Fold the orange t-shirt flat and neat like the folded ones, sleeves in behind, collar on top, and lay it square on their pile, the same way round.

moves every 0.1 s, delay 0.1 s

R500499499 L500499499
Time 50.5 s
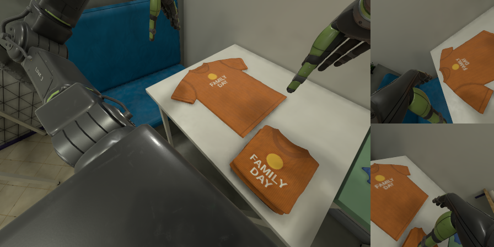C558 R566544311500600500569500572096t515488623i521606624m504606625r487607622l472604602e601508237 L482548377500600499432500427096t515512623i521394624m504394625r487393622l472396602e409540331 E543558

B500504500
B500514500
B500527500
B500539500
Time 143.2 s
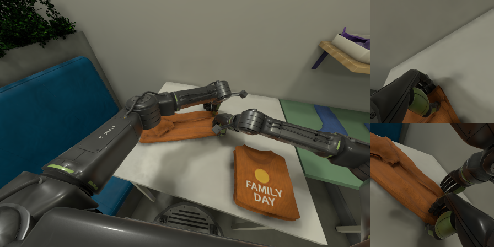C548 R539619341498600506473494596026t515527624i521567626m504568625r488567622l472568609e614568278 L537619377500600496503496400028t514477625i521432625m504434625r488435622l472432609e469564319 E509549

Rt500504500m500496501r500495500l500495500 Li500504500m500505500r500506500l500505500
Rt500504500i500494500m500496500r500495500l500495500 Li500504500m500505500r500506500l500505500
Rt500504500i500493500m500495500r500494500l500495500 Li500504500m500505500r500506500l500505500
Rt500504500i500493499m500495500r500494500l501495500 Lt501499500i500504500m500505500r500506499l501505500
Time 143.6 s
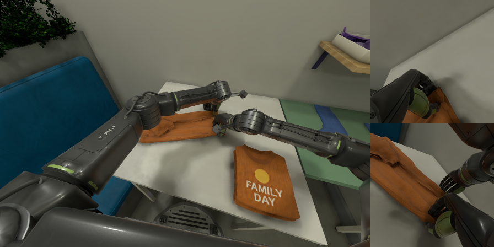C548 R539619341498600506473494596018t515531624i521563626m504565625r488561622l472562609e614568278 L537619377500600496503496400024t514478624i521437625m504440625r488443622l472439609e469564319 E509549

Rt500504500i500492499m500495500r500494500l501495500 Li500504501m500505500r500506499l501505500
Rt500504500i500492499m500495500r500494500l500495500 Li500504501m500506500r500506500l500505500
Rt500505500m500495500r500494500l500495500 Li500505500m500506500r500505500l500505500
Rt500505500i500494500m500495500r500494499l500495500 Li500507499m500506499r500504500l500505500
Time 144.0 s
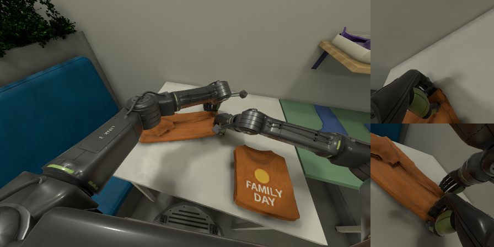C548 R539619341499600506473494596008t515535625i521555626m504559625r488554622l472556609e614568278 L537619377500600496503496400019t514478624i521441626m504446626r488450622l472445609e469564319 E509549

Rt500506500i500494499m500495500r500494499l500495500 Li500507499m500506499l500505500
Rt500507499i500493498m500495500l500496500 Li500506500l500504500
Rt500508499i500496499m500495500 Li500505499
Rt500504499m500494500 Li500505499
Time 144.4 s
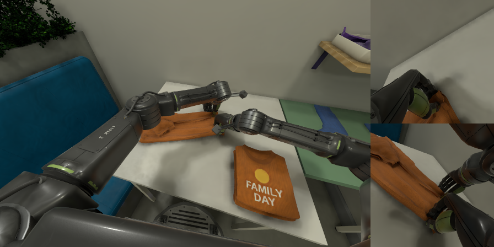C548 R539619341499600506473494596002t515536626i522553626m504555626r487548621l472550609e614568278 L537619377500600496503496400013t514478624i521448626m504452625r488453622l472450609e469564319 E509549

Rt500511497i499494498m500497499 Lt502483497i499507497m501503498
Rt502526490i498486494m500493496 Lt504470492i499512495m501507497
Rt504538482i497479491m501490494 Lt505460485i498517491m501510495
Rt505541479i497477489m501489494 Lt505464485i498516492
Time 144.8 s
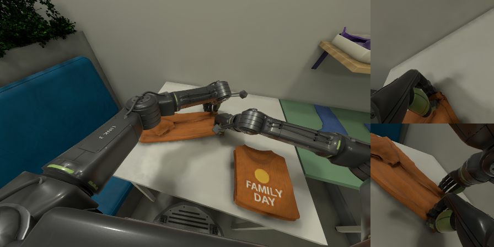C548 R539619341499600506473494596000t515538625i522553626m504553626r487547621l472549609e614568278 L537619377500600496503496400002t514471624i522454624m504455624r488453622l472451609e469564319 E509549

Lt505464485i497517491
Li497518491
Lt505464484i498519490
Lt505464484
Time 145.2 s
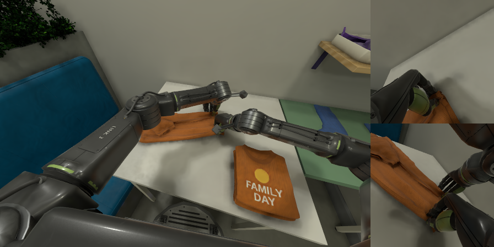C548 R539619341499600506473494596000t515539625i522553627m504554626r487547621l472549609e614568278 L537619377500600496503496400001t514470624i521453624m506454625r488453622l472451609e469564319 E509549

Lt505463484
R499498499 L497498501
R497491498500500500500 L495491501499501500500i498519490
R495485498502499501500 L493484501498501500500
R494480498 L493480500498501500500
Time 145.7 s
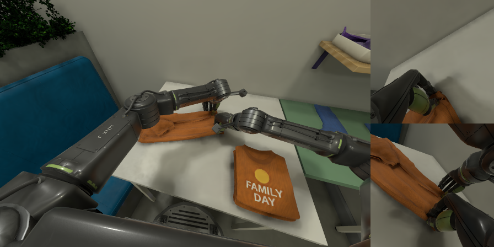C548 R539618341499600506473494596000t515540625i522554627m504554626r487547621l472549609e614567278 L537617377500600495502495400001t514469624i521453625m506454625r488453622l472451609e468563319 E509549

R493480497502499500500 L492480499498501500500
R492480497502499500500e499490504 L491480499498501500500
R491481497502499501500e499489504 L490482499498501500500
R490481498502499501500e497492505 L490482499
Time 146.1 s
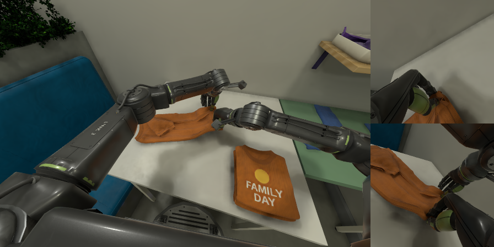C548 R536609340497600509472490595000t516541625i522554627m504553626r487547621l472549609e614564279 L533609377500600492501492400001t514469624i521453625m506454625r488453622l472451609e464559320 E509549

R490484498501499500500 L489483499499501500500
R490485498501499500500 L489485499498501500500
R493489498501499500500 L492489499
L496494499
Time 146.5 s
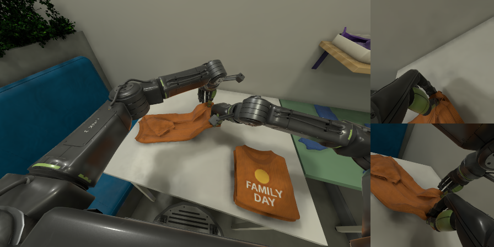C548 R533603340496599511470488595000t516541625i522554627m504553626r487547621l472549609e612561281 L529603376500599490500490401001t514469624i521453625m506454625r488453622l472451609e460556321 E509549

R498498499
R499499499
hold
hold
R495494499 L496493498
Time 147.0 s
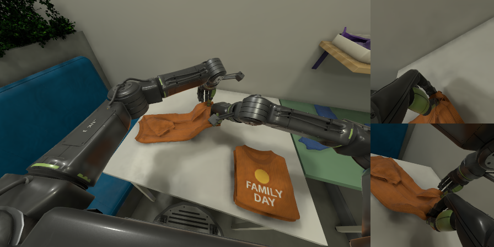C548 R532601340496599512470488595000t516541625i522554627m504553626r487547621l472549609e612561281 L529601376500599490500490401001t514469624i521453625m506454625r488453622l472451609e459555321 E509549

R492488498 L492488498499501500500
R490485498501499500500 L489485499
R490485497 L489485498499501500500
R489484497501499500500 L489484498e490489502
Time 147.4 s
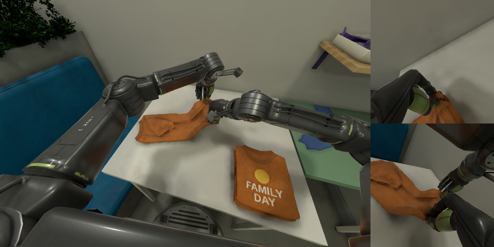C548 R529597339496599512469487594000t516541625i522554627m504553626r487547621l472549609e611559283 L526597376500599489499489401001t514469624i521453625m506454625r488453622l472451609e457554322 E509549

R487484498 L487484498499500500500
R486485498500499500500 L486484498
R485485497500499500500 L484485498499501500500
R484486497500499500500 L484486498499501500500
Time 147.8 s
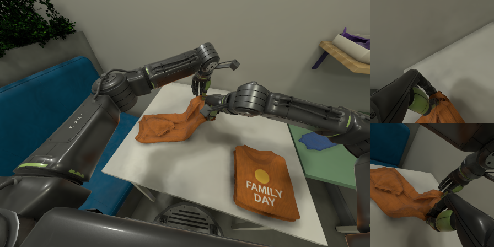C548 R524590339496599513468486594000t516541625i522554627m504553626r487547621l472549609e607556287 L520590375500599487498487401001t514469624i521453625m506454625r488453622l472451609e452550322 E509549

R483487497500499500500 L483487497
R482488497500499500500 L481488497
R480489496500498500500e486490511 L480488497
R479489496 L479489497
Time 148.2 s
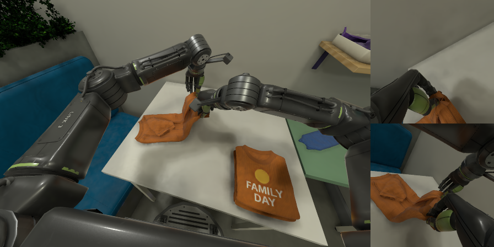C548 R516585338496599513467486593000t516541625i522554627m504553626r487547621l472549609e601553291 L513585374500599487498487401001t514469624i521453625m506454625r488453622l472451609e445548322 E509549

R478489496 L477489496
R476490496500499500500 L476490496
R475491496 L475491497
R475493496500499500500 L475493497
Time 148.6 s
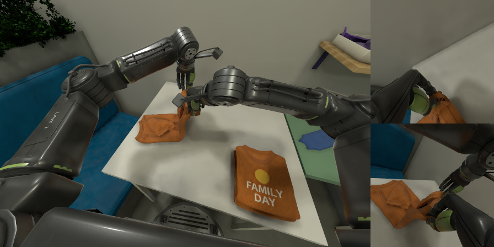C548 R508582337495599513465486593000t516541625i522554627m504553626r487547621l472549609e594549297 L504581373500599487498487401001t514469624i521453625m506454625r488453622l472451609e436547322 E509549

R476495496500498500500 L475495496
R476498496 L476498496e479498495
R475500496 L476501497
R475503496500499500500 L475503497
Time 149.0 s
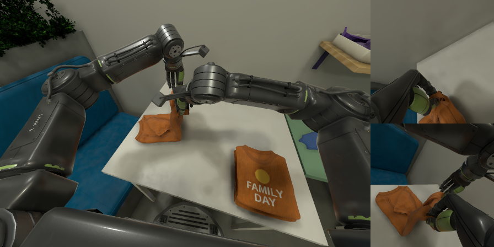C548 R495580335495599512463487592000t516541625i522554627m504553626r487547621l472549609e584547301 L492580372500599487498487401001t514469624i521453625m506454625r488453622l472451609e426546320 E509549

R475505496 L475505496499500500500
R475508496499498500500 L475507496
R476509496e479500505 L476508496499500501500
R477509496499499500500e480500504 L477509497
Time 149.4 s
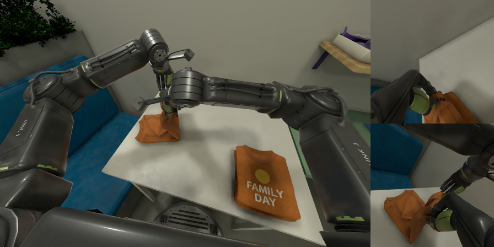C548 R484583334495599511461488591000t516541625i522554627m504553626r487547621l472549609e574548304 L481583371500599486498486401001t514469624i521453625m506454625r488453622l472451609e416549316 E509549

R479509496499499500500e479504504 L479510497499500500500e483505491
R481510497499499500500 L481509497
R482509497499499500500 L482508497
R483511497 L483512497
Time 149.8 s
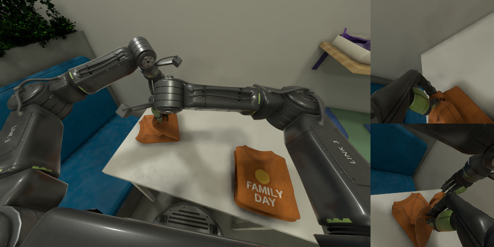C548 R475588333496599510460489591000t516541625i522554627m504553626r487547621l472549609e565549306 L471588370500599484498484401001t514469624i521453625m506454625r488453622l472451609e408551312 E509549

R484510497499500500500e484500501 L485510498499500500500
R486511497e485499501 L486511497
R487511497499499499500e486503501 L487512497
R488513497e487505501 L488512498
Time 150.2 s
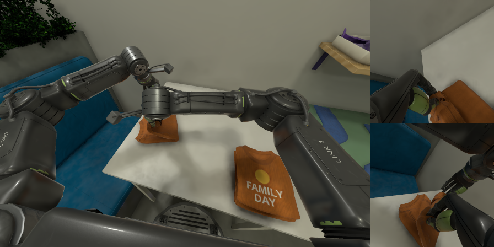C548 R468593332497600508460491591000t516541625i522554627m504553626r487547621l472549609e558551307 L464594369500599483498483401001t514469624i521453625m506454625r488453622l472451609e402554309 E509549

R489512497 L489511498
R491510498499500500500 L490510498499500500500
R492509498 L493509498
R496505499 L496505499
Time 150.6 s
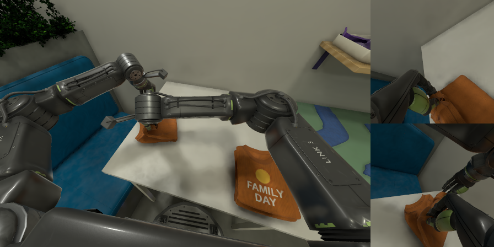C548 R463598332497600507459493591000t516541625i522554627m504553626r487547621l472549609e552552307 L460598368500599483498483402001t514469624i521453625m506454625r488453622l472451609e399556306 E509549

R500501499 L499501499
hold
hold
hold
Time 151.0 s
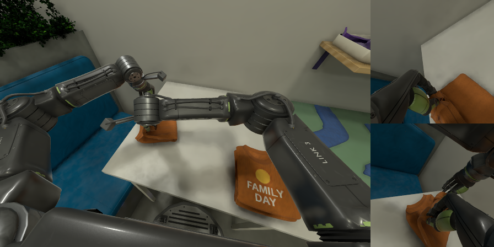C548 R462599332497600507459493591000t516541625i522554627m504553626r487547621l472549609e551553306 L458599368500598482498482402001t514469624i521453625m506454625r488453622l472451609e398557305 E509549

hold
L502498499
R502499498
L502498499
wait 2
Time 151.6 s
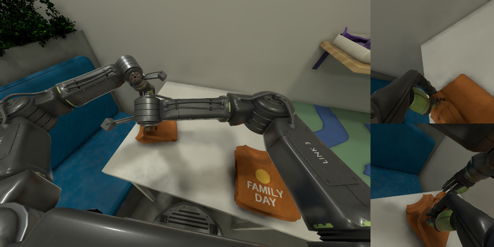C548 R462599332497600507459493591000t516541625i522554627m504553626r487547621l472549609e551553306 L459599368500598482498482402001t514469624i521453625m506454625r488453622l472451609e398557305 E509549

hold
R504493499 L505493500
R509487500 L509487500
R512485500501500501500 L511484500
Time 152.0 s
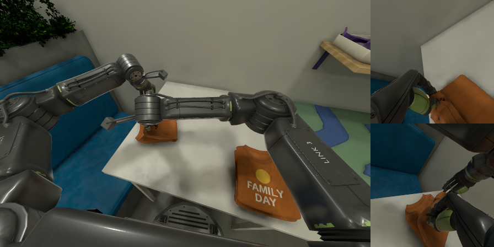C548 R463598332497600507459493591000t516541625i522554627m504553626r487547621l472549609e552553306 L460597368500598483498483402001t514469624i521453625m506454625r488453622l472451609e399557306 E509549

R513484500 L512484500501500501500
R514483500501501500500 L514484500
R514483500e512483499 L514484500
R515484500501501500500e513483499 L515483501e510490508
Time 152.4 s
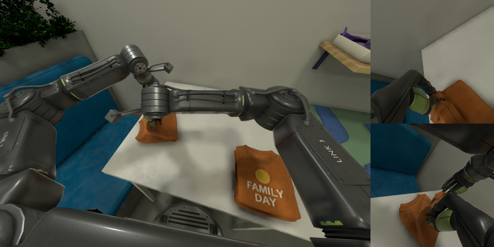C548 R469591332497600508460491591000t516541625i522554627m504553626r487547621l472549609e557550307 L465591369499599483498483401001t514469624i521453625m506454625r488453622l472451609e402554309 E509549

R517484500e514490499 L517483501
R518485500501501501500e517492498 L518484501501500500500
R519488501 L519488501
R520488501500501500500 L520488501
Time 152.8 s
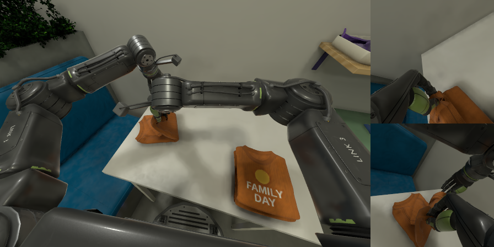C548 R476585333496599509461490592000t516541625i522554627m504553626r487547621l472549609e564544306 L472585370499599484498484401001t514469624i521453625m506454625r488453622l472451609e408550312 E509549

R521487501501501500500 L521486501501500500500
R522489501501501500500 L522490501501500500500
R523490501500501500500 L523490501
R524491502500501500500 L524490501501500500500
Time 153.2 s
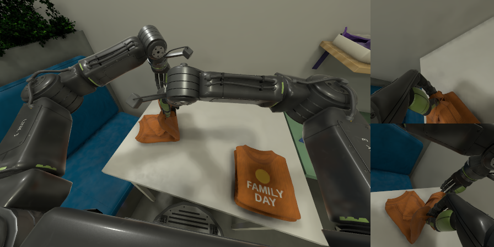C548 R485580334496599510463489592000t516541625i522554627m504553626r487547621l472549609e572542304 L482580371499599485498485401001t514469624i521453625m506454625r488453622l472451609e416548316 E509549

R525492502501502500500 L524491502
R524493501 L524493501501500500500
R523494501 L523495501
R522497501500501500500 L522497501
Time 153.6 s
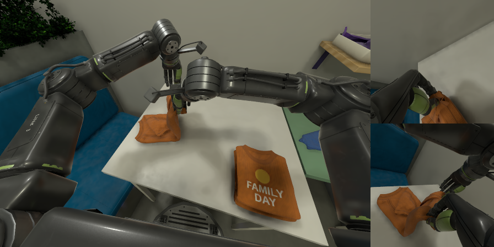C548 R495577335496599511465488593000t516541625i522554627m504553626r487547621l472549609e581542302 L492577372499599486498486401001t514469624i521453625m506454625r488453622l472451609e425546319 E509549

R520500501e519500492 L520499501e517496504
R518502501501501500500 L519502501e516497503
R518504501 L518504501
R517507501 L516507501
